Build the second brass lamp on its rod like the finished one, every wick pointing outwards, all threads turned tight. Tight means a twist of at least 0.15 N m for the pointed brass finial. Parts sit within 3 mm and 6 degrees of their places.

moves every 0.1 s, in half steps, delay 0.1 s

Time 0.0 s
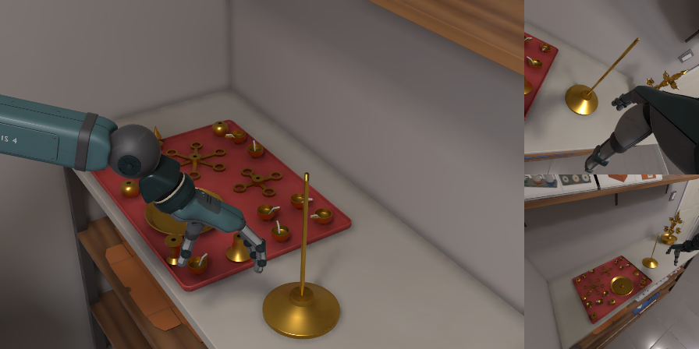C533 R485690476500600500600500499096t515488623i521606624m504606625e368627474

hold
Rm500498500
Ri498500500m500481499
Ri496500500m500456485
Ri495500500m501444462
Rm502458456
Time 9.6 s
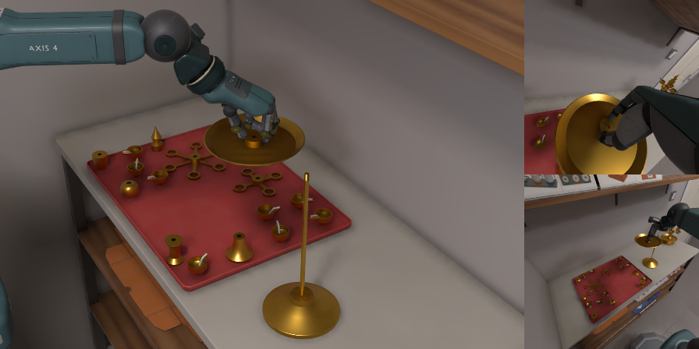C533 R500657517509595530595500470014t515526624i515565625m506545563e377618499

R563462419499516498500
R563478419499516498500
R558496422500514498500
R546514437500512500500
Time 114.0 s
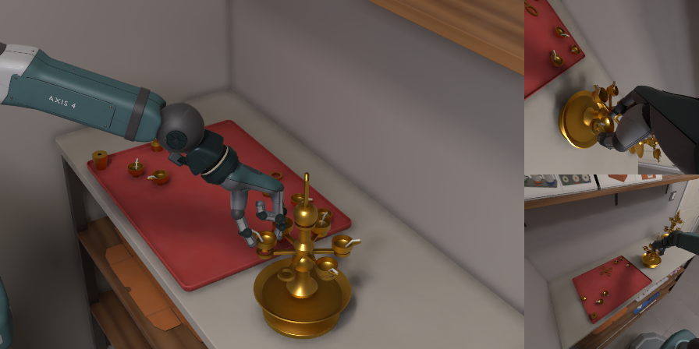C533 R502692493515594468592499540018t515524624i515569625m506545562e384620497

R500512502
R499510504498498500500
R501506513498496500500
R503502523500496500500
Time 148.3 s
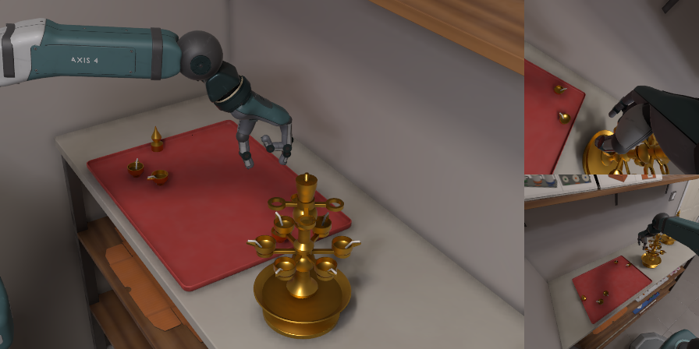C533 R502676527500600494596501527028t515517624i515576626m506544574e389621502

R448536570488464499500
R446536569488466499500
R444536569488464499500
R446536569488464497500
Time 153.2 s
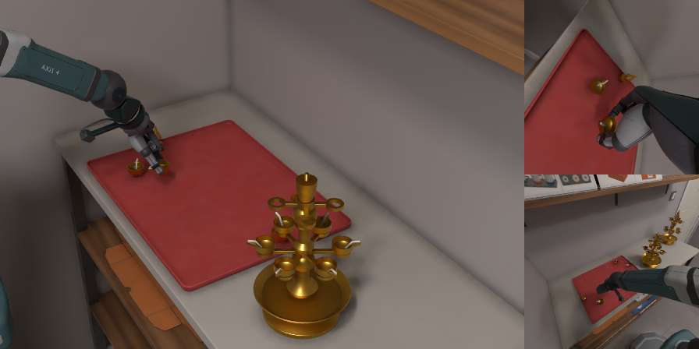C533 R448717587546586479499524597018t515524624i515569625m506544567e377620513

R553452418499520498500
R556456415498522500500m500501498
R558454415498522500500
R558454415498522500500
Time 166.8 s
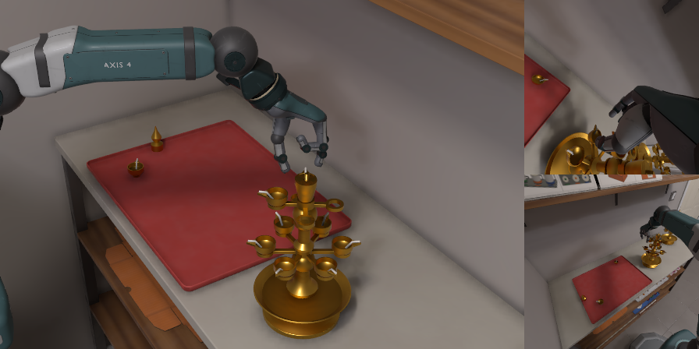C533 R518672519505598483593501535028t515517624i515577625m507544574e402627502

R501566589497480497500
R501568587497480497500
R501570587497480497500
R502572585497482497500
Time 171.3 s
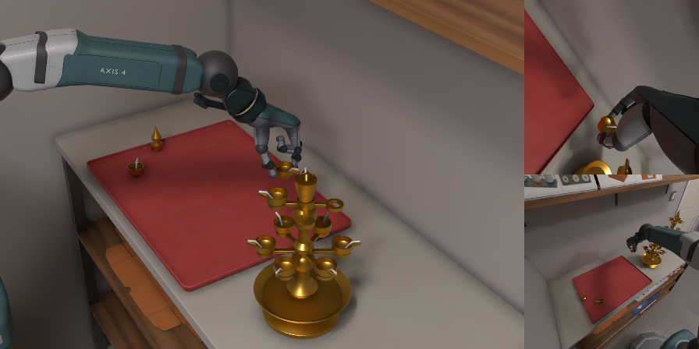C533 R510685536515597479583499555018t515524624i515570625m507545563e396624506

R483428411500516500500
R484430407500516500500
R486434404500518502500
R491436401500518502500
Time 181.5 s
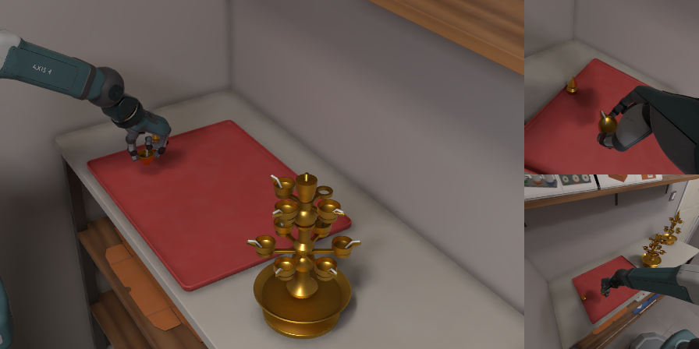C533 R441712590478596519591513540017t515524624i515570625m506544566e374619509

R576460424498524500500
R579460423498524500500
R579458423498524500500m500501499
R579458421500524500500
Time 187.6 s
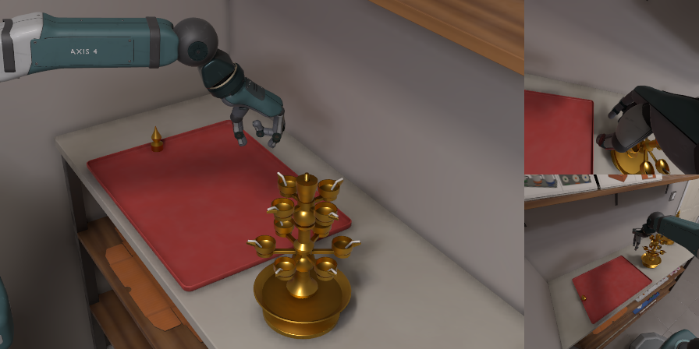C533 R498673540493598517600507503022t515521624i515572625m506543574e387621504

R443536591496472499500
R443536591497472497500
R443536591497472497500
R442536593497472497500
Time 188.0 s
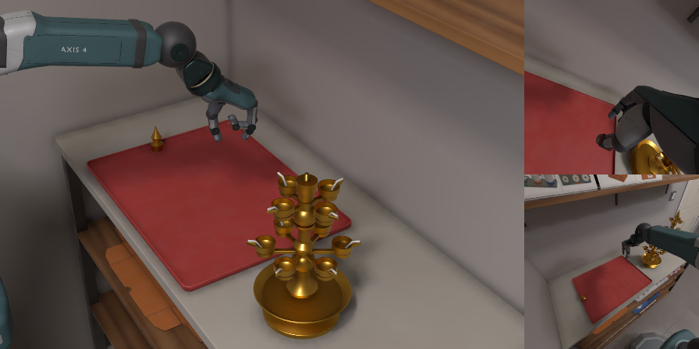C533 R486681558492599512597505523022t515521624i515572625m506543575e382620506

R442538593497470497500
R441536590497470495500
R441536590499472496500
R441536590499472498500
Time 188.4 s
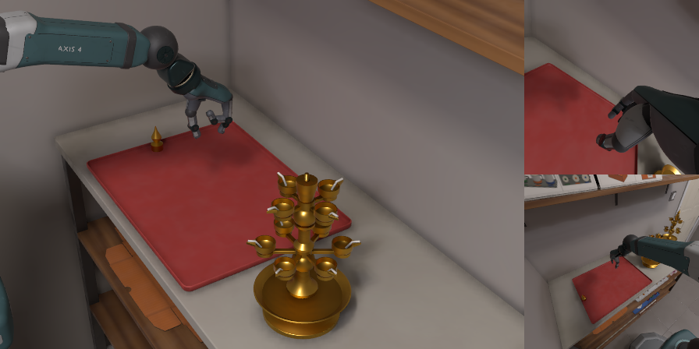C533 R474689577493599507590503544022t515521624i515572625m506543575e381620509

R440538592497470497500
R440538592497470495500
R439536590499472496500
R439536590499472496500
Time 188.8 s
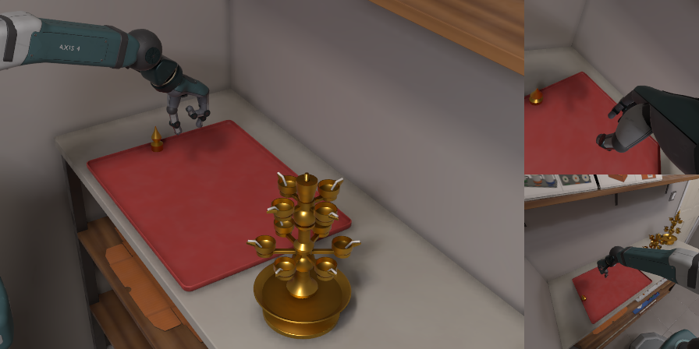C533 R462697595495600503578502562022t515521624i515572625m506543575e382621514

R441536590499474496500
R441536590499474496500
R441538589499474496500
R443542581499476496500
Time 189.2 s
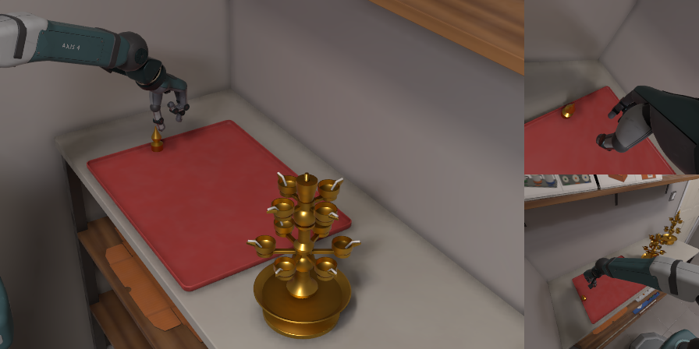C533 R450705614498600501564501577022t515521624i515572625m506543575e384624523

R456540561500484498500
R472536538500490498500
R485520519
R494506507
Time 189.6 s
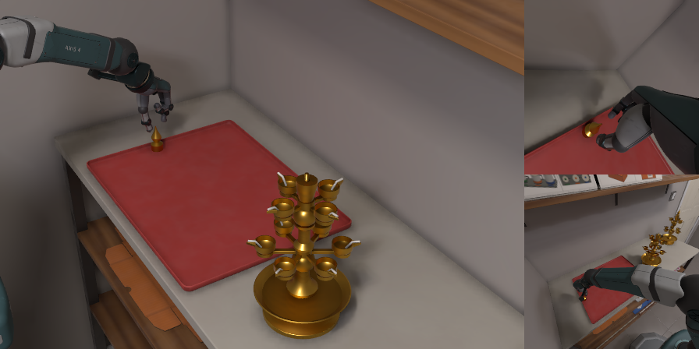C533 R441714627500600500553500585022t515521624i515572625m506543575e385628531

R498500501
hold
R500502500500500500500
R500516500
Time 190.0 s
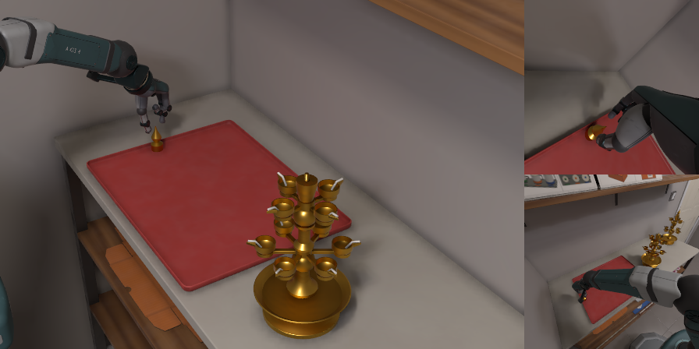C533 R440715628500600500553500585022t515521624i515572625m506543575e385628532

R500530500
R500534500
R500528500
R500522500
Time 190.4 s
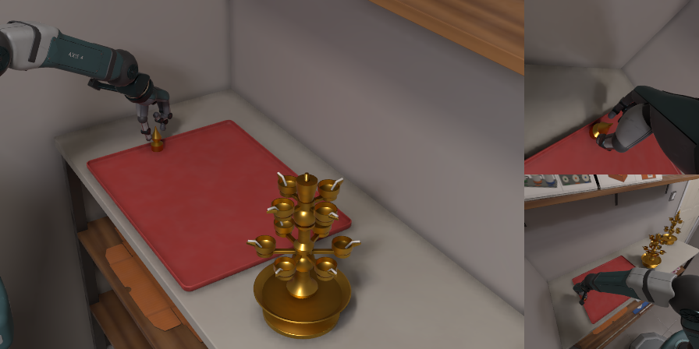C533 R440720628500600500553500585022t515521624i515572625m506543575e386629534

R500514500
hold
hold
R500500500t500506500i500494500
Rt500512500i500488500
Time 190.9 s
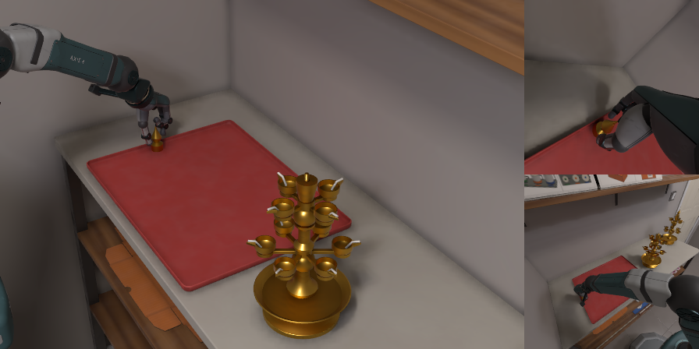C533 R440723628500600500553500585022t515521624i515572625m506543575e387630535

Rt500512500i500488500
Rt500501500i500498500
Rt501502498i501497498m500500499
Rt501507497i502492496m500500497
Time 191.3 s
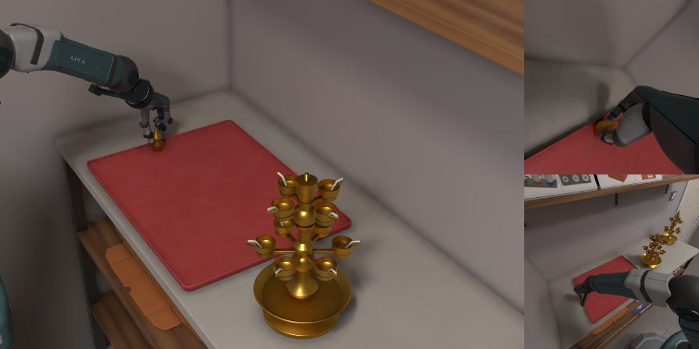C533 R440723628500600500553500585010t515529625i515564626m506543574e387630535

Rt501511496i501489496
R500494498t501511497i501491497m500500497
R500486498i501491498m500500497
R505468489500502500500m500500497
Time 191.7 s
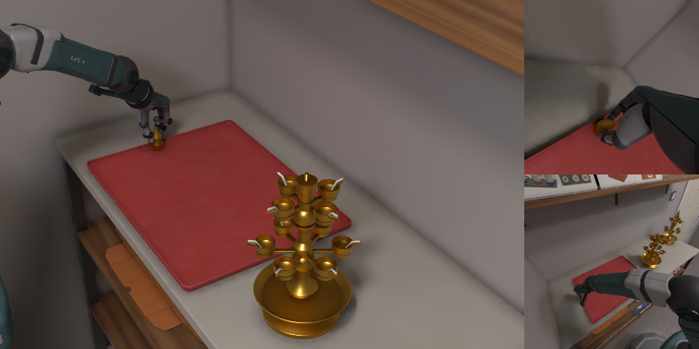C533 R440723628500600500553500585008t515530623i515563624m506544572e387630535

R513450479500504500500m500500497
R527438455500510500500t501511497i502490497m500500497
R539436431500514500500
R547442417500516500500m500500497
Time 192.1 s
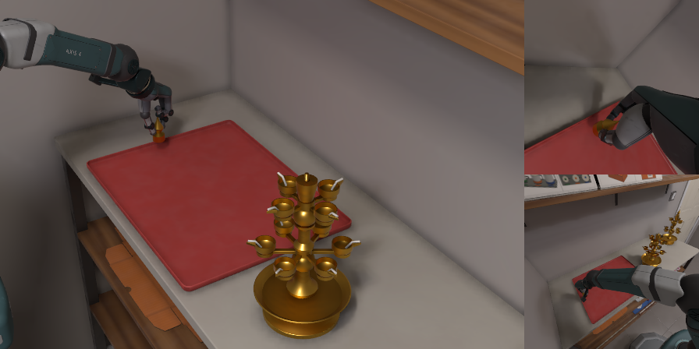C533 R443714623500600500556500583008t515530623i516563625m506544568e385627529

R552450412500518500500
R555454411500520500500m500500497
R555454411498520500500
R555454409498520500500
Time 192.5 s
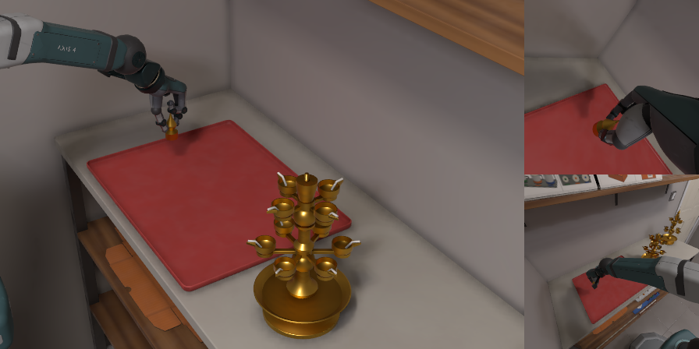C533 R453702605500600501566499575008t515530623i517563625m507544565e381622518

R555456409498520500500m500501499
R555454409498522500500
R556452407500522500500
R556454407500522500500
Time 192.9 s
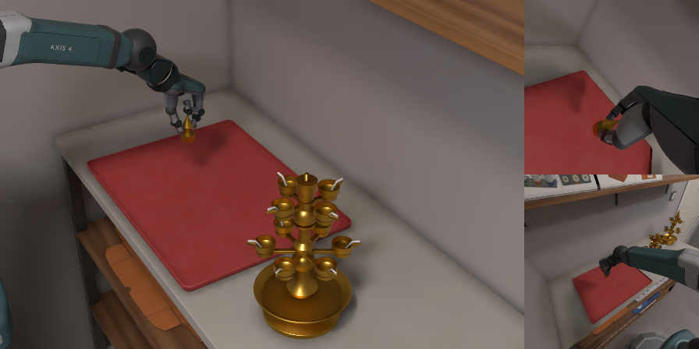C533 R464693586500600501577500564009t515530623i517563625m506545563e378620510

R556454407498522500500
R556454407498522500500
R556454407498522500500
R556454407500522500500
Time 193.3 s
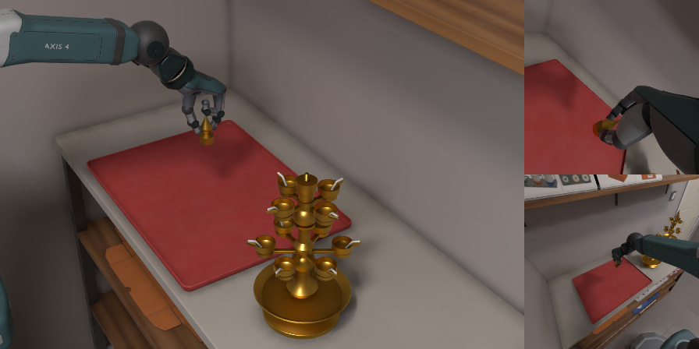C533 R475683568500600500586500550009t515530623i517563625m506545563e377619505

R556454407500522500500
R556452407498522500500
R554452406498522500500
R554454406500522500500
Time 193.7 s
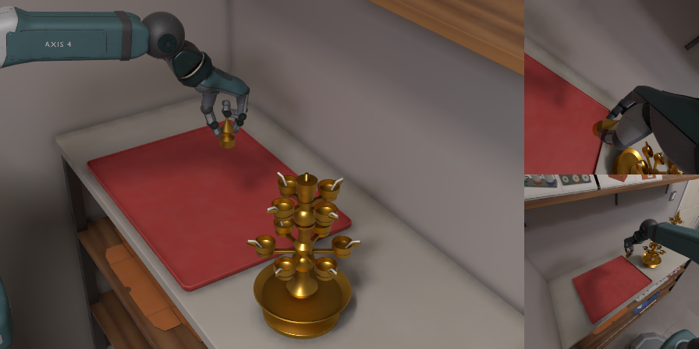C533 R486673549500600500593500536009t515530623i517563625m506545563e378619503

R554454406500520500500
R554454406498520500500
R554456406498520500500
R552454406500520500500
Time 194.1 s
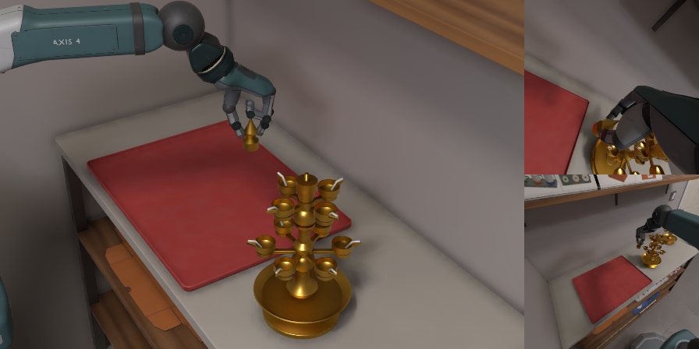C533 R498663530500600500598500521009t515530623i517563625m506545563e384620502

R552454408500518500500
R552454408499518498500
R552456408499518498500
R546462412500516500500
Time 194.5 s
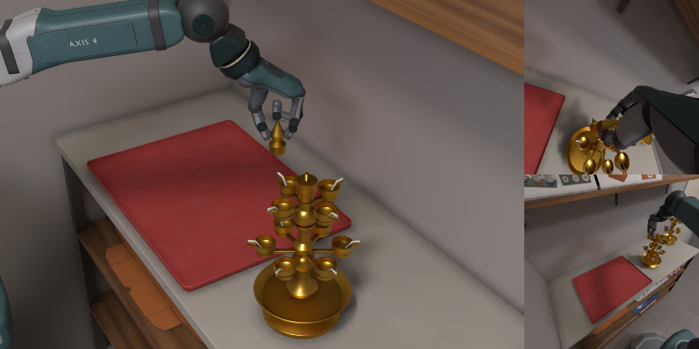C533 R509653511500600500600500506009t515530623i517563625m506545563e395623499

R542474420500514500500
R530498444498510500500
R516516467
R506514485t502511498i500490497
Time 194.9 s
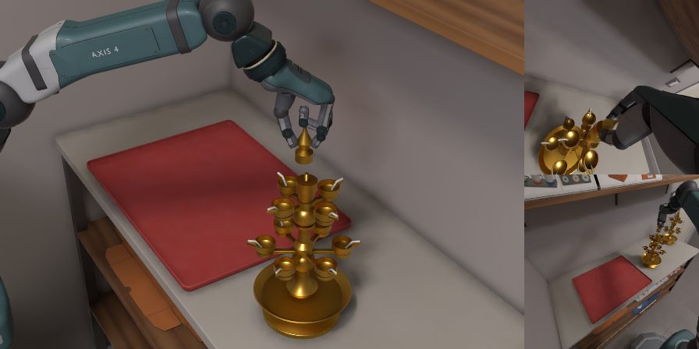C533 R518648495500600500600500496009t515530623i517563625m506545563e406629496

R501506494500502498500
hold
R498498500500500500500
hold
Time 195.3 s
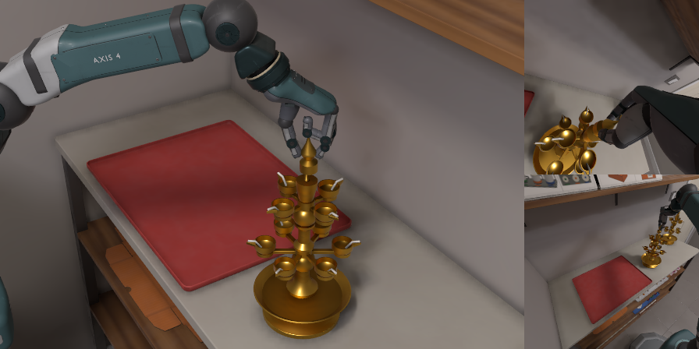C533 R519650493500600500600500495009t516530624i515563625m507545563e406629495

R500500500
hold
R500504502497496503500
R500508502496492507500
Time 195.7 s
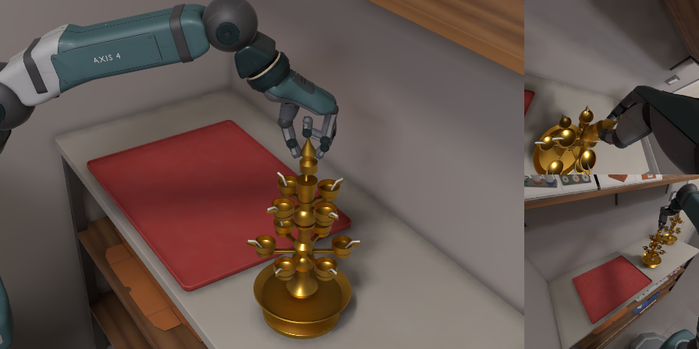C533 R518651493500600500600500495009t516530624i515563625m507545563e406629495

R500510502497494505500
R500510500
R498506500
R500508500t500508498i501492498
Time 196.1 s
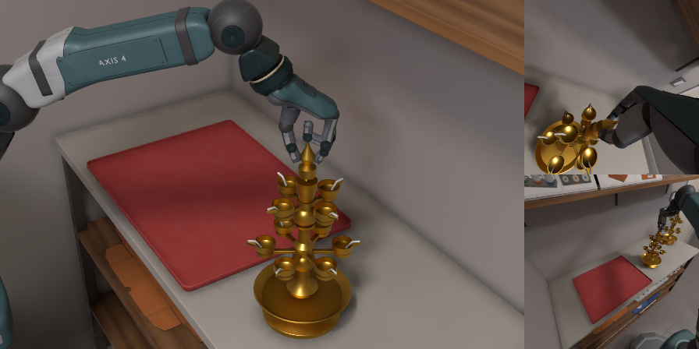C533 R518653493497600498600503499009t516530624i515563625m507545563e408630495

Rt500503499i500497499
Rt500499500i500501500
Rt500497500i500503500
Rt500496500i500503500
hold
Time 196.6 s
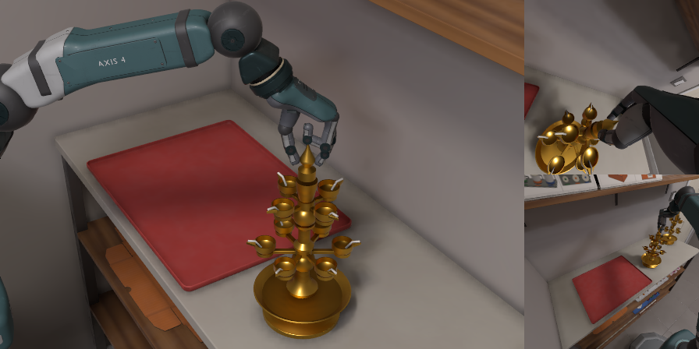C533 R518654494497600498600503499012t516528624i515565625m507545563e407629495

Rm500500502
Ri500502500m500499506
Rt499499500m500500506
R500500500503504497500m500500503
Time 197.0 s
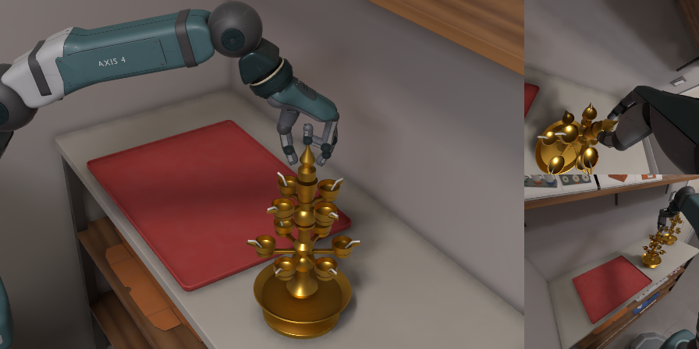C533 R518654494497600498600503499015t516525624i515567625m507544565e407629495

R500498500506508493500m500498504
Rm500499505
hold
hold
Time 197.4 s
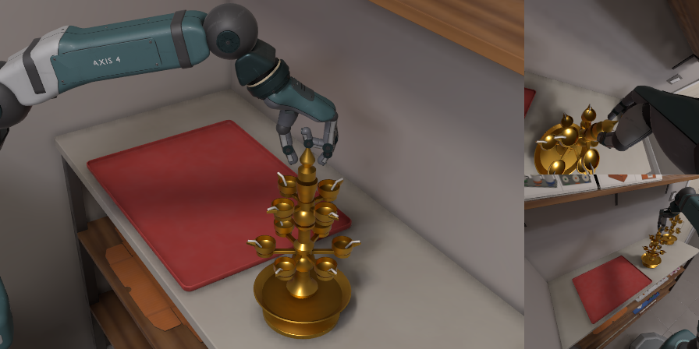C533 R518653494500600500600500495016t515525624i515569625m507542571e405628495

Rm500501502
Rt500504500i500496500
hold
Rt500504500
Rt500504500i500496500
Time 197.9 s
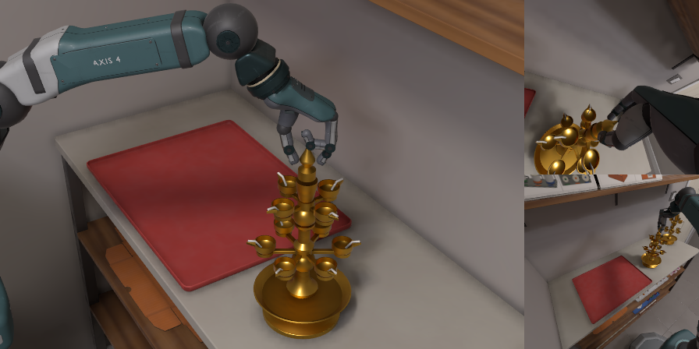C533 R518653494500600500600500495013t515527624i515566625m507544574e405628495

Rt500499500
Ri500499500
Rt500505499i500497499m500500499
Rt500510498i501492498m500500497
Rt501514496i502488496
Rm500500497
Rt501513497i502488497m500500497
Rm500500497
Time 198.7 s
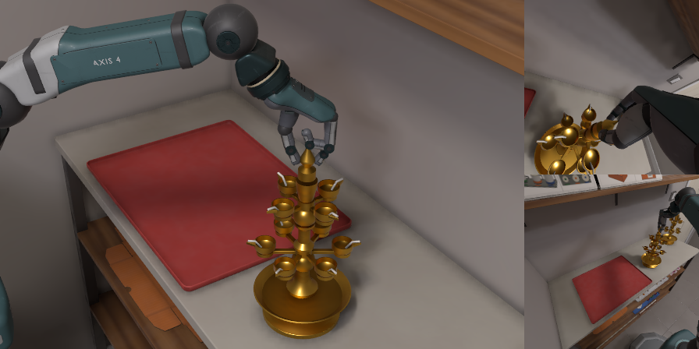C533 R518654494500600500600500495009t515529624i516563625m507544572e405628495

Rm500500497
Rm500500497
hold
Rm500500497
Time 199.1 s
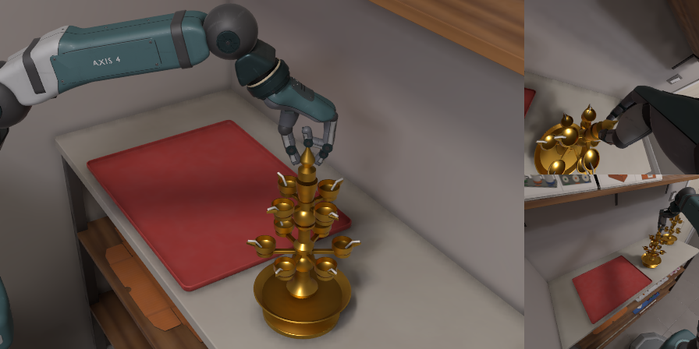C533 R518654494500600500600500495009t515530624i516563625m507544566e405628495

hold
Rm500500497
hold
hold
Rm500501499
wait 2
Rt501507498i501493498m500499502
Rt500496500i500504500m500499503
Rt498495500i501505500m500499503
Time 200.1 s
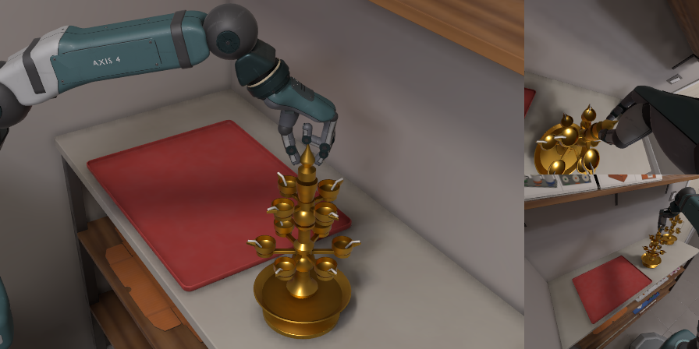C533 R518654494500600500600500495009t515529624i516563625m507545563e405628495

Rt493497500i506503500m500500503
Rt488502500i512498500
Rt486506500i513494500m500500502
Rt490508500i509493500
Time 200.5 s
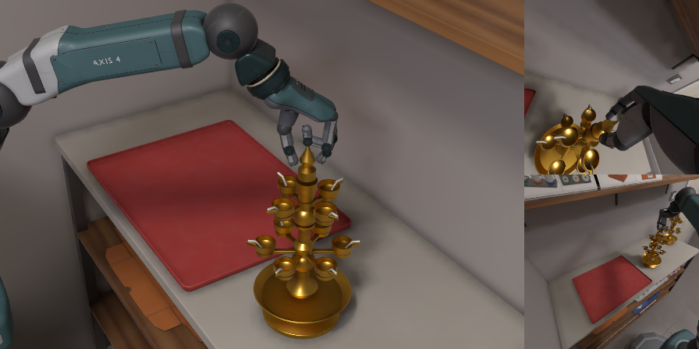C533 R518653494500600500600500495014t509526624i522566625m507544567e405628495

Rt499510500i502491499m500500502
Rt507513499i495488497
Rt512514498i493486496
Rt512509499i494491497
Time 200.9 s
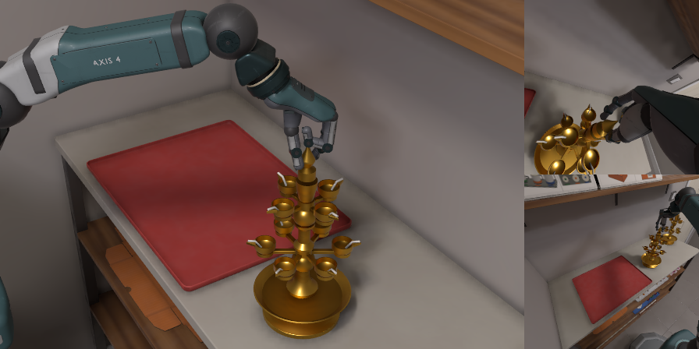C533 R518653494500600500600500495001t501535625i529557625m507544569e405628495

Rt513508499
Rt513509498i495491496
Rt513510497i495491495m500500501
R500500500t513511496i494490495
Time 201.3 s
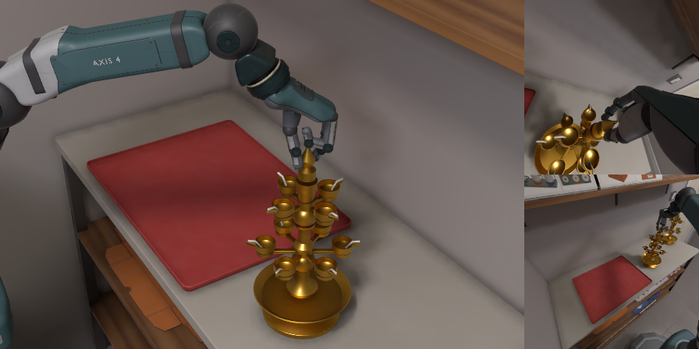C533 R518653493500600500600500495003t505533625i526558626m507544569e405628495

Rt513512496i494489495
Ri494489496
Rt511515496
hold
